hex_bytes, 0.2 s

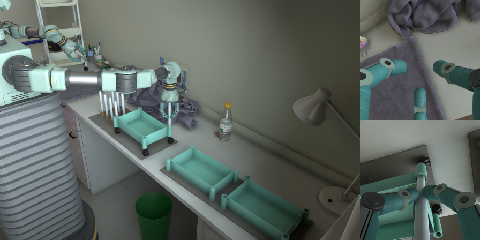R -38 751 1318, -1 100 0, -6 0 -100, 7, tips 0 -10 144, 11 5 146, -11 6 145. L -589 624 1801, 49 74 46, 68 0 -73, 39, tips 0 28 147, 24 -14 147, -24 -14 147. Base. Camera 1699, 1 51 86, 100 -2 0

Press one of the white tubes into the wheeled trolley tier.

80880B85C800800800F4C800800800800800800800800800800800800800800800B7A800800800800800800800800800800800800
